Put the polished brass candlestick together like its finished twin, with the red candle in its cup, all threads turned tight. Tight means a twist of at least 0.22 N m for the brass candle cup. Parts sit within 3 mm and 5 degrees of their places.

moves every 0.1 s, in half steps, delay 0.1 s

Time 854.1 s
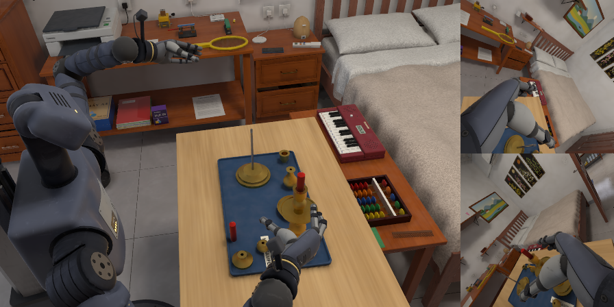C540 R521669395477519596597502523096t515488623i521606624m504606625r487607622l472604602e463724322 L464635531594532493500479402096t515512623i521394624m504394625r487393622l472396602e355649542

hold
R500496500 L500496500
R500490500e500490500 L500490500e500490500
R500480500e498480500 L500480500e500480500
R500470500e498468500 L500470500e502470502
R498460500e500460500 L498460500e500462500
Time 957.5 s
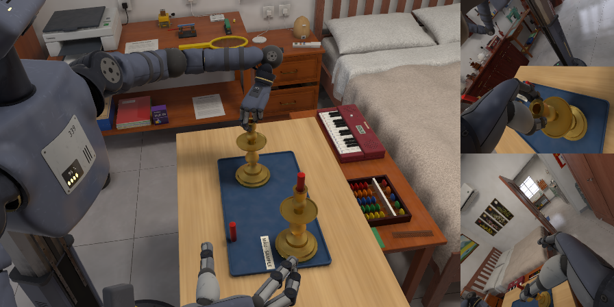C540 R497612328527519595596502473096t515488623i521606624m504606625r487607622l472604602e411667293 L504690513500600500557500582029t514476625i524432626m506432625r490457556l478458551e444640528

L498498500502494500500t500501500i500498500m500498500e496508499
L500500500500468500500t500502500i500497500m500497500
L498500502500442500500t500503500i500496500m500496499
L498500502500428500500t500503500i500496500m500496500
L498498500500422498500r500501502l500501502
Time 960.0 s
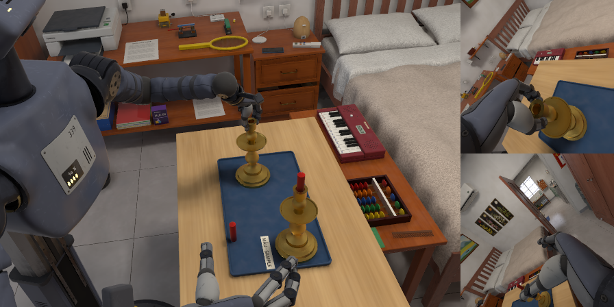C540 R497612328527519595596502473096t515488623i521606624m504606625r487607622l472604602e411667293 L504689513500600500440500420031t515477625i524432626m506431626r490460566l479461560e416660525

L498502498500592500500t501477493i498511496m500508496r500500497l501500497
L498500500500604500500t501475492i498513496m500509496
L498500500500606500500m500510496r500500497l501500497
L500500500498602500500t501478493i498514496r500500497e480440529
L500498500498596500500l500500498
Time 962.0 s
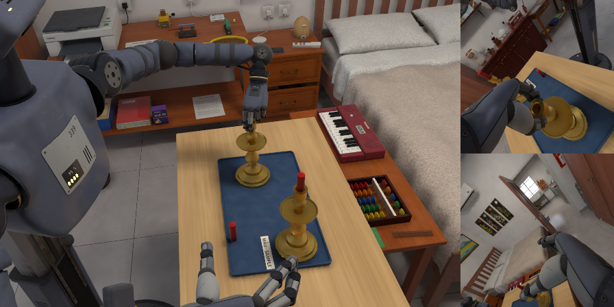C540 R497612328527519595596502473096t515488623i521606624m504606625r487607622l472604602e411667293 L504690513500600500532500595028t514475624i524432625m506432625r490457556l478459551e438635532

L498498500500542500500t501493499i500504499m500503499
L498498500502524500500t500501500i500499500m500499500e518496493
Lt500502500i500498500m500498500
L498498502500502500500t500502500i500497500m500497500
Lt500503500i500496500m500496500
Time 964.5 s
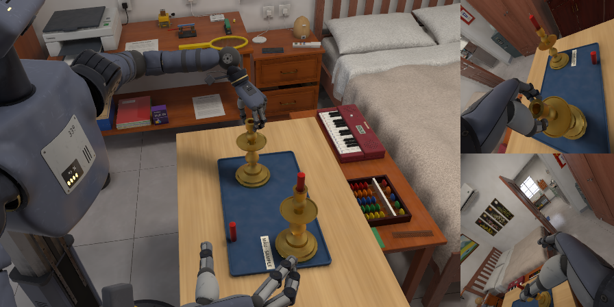C540 R497612328527519595596502473096t515488623i521606624m504606625r487607622l472604602e411667293 L504690513500600501425499567039t515480625i524427626m506427625r490460566l478461560e409643534

L500500498500408498500
L500500498500406500500
L502500500500402500500
L502500500500400500500
L502500500500396498500
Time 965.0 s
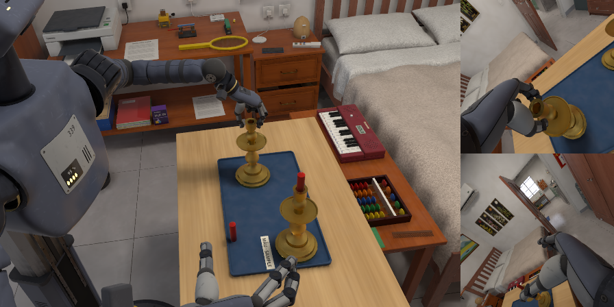C540 R497612328527519595596501473096t515488623i521606624m504606625r487607622l472604602e411667293 L504690513499600500401499487039t515480625i524427626m506427625r490460566l478461560e403648531

L502500500502400500500
L502500500502418500500
L500500502502442500500t500494500i500506500m501505500
L498502502500466502500
L498502502500494502500i500506500m500505500
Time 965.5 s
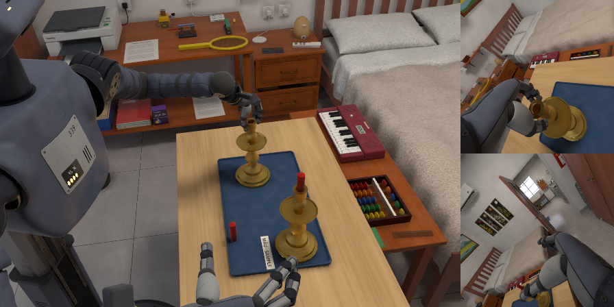C540 R498612328527519595596502473096t515488623i521606624m504606625r487607622l472604602e411667293 L504690513501600500439501421037t515479625i524428626m506428625r490460566l478461560e416657526

L500502502500526502500t500499500i499501500m499500500
L500500500500556500500t501491498i499504499m500503499l501500499
L498500500500584500500t501482496i499509498m500507498r500500497l501499498
L498500502500600500500t501476492i499512496m500510496l501499497
L498500502500602500500t500478493m500511496r500500497
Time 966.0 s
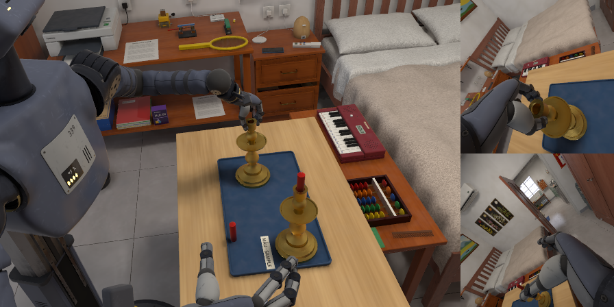C540 R497612328527519595596502473096t515488623i521606624m504606625r487607622l472604602e411667293 L504690513500600500417500444029t516475624i524431626m506431625r490460565l479461559e409654529

L500500502500600500500t500478493i498513496m500512496r500500497l501500498
L500498500498596500500i498514497r500500497l500500498e493440529
L500498500498590500500l500500498
L500498500498590500500r500500497l500500498
L500498500498592500500
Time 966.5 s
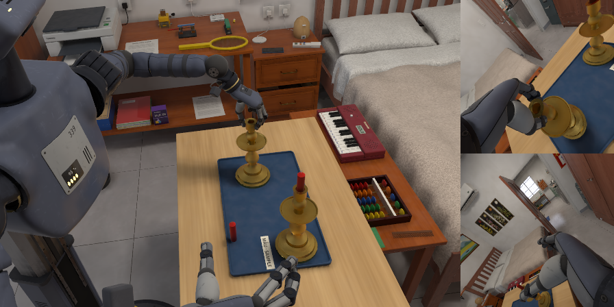C540 R497612328527519595596502473096t515488623i521606624m504606625r487607622l472604602e411667293 L504690513499600500402499522027t516474624i524432625m506431625r490460561l479460555e403640535

L500500500500596500500r500499497l500499498
L500500498500602500500
L500498498500590500500
L500498500498564500500t501477493i498512496r500499499l500499498e560456503
L498498500498546500500
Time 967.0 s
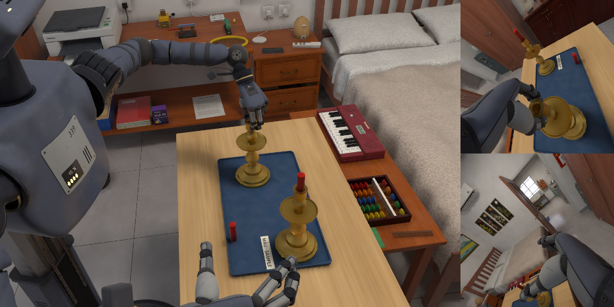C540 R497612328527519595596502473096t515488623i521606624m504606625r487607622l472604602e411667293 L504690513499600500460499592027t515475624i525433626m506432625r490459557l478459552e420632538

L498498498500540498500
L498498500500538498500r500499499e543470498
L498498502500538500500e534502492
L498498500500548500500
L498498498502558500500
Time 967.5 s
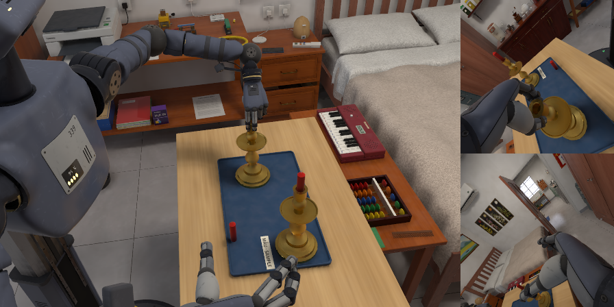C540 R497612328527519595596502473096t515488623i521606624m504606625r487607622l472604602e411667293 L504690513500600500497500600027t515474624i525432625m506432625r490458556l478459551e431625537

L500498498502562500500
L500498498500560502500
L498498498500558502500
L498498498500544500500
hold
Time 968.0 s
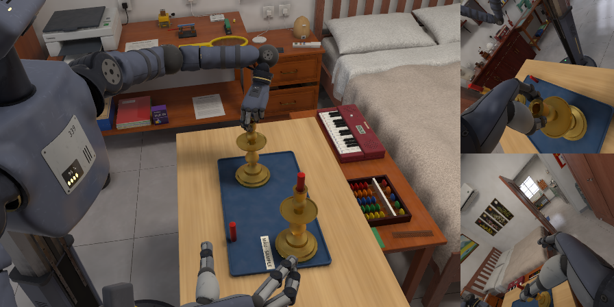C540 R497612328527519595596502473096t515488623i521606624m504606625r487607622l472604602e411667293 L504690513500600500549500587028t515475624i525433625m506432625r490458556l478459551e443638530

L498498500502504500500e503514492
Lt501484496i498508498m500508497e502522490
L498498500500504500500t500495499i499502499m500502499
L498498500500502500500t500501500i500499500m500499500
L500498500500478500500t500502500i501498500m500498500e486488512
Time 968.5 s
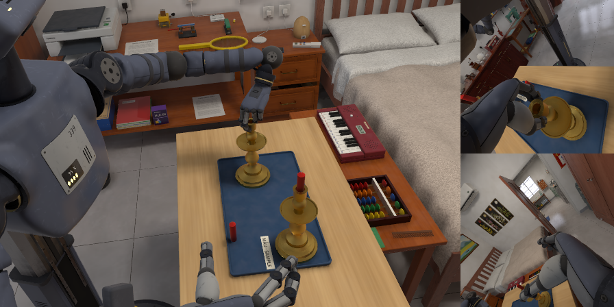C540 R497612328527519595596502473096t515488623i521606624m504606625r487607622l472604602e411667293 L504690513500600500558500581029t515475624i524432625m506432625r490458556l478459551e445641527

L498498500500452500500t500503500i500497500m500497500
L498498500500436500500t500503500i500496500m500496500
L498500500500428500500m500497500
L500500500500426500500r500500501l500500501e436484527
L500500500500426498500r500500503l500501503e432502518
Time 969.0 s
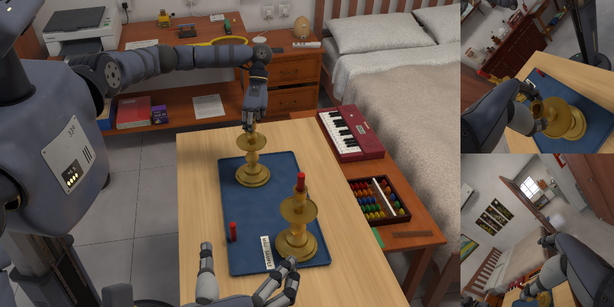C540 R497612328527519595596502473096t515488623i521606624m504606625r487607622l472604602e411667293 L504690513500600500519500598037t515479625i525427625m506427625r490458556l478459551e435636533

L500500500500424498500i499500500r500501504l501503504
L500500500500418500500r500502507l501502505
L498500502500406500500l500501503
L498500502500400500500r499500504l500500502
L500498502500400498500r500500502l500500502e426522492
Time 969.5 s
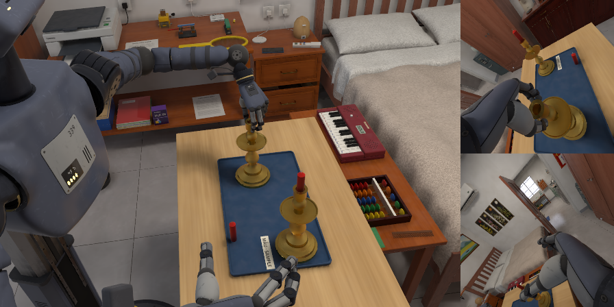C540 R497612328527519595596502473096t515488623i521606624m504606625r487607622l472604602e411667293 L504690512500600500455499589038t515480625i524427625m506427625r490460562l479461556e416641535

L500498500500404498500r500500502
L500500498500406500500l501500502
L500500498500406500500
L502500500500404500500l500500502
L502500500500400500500l500500501
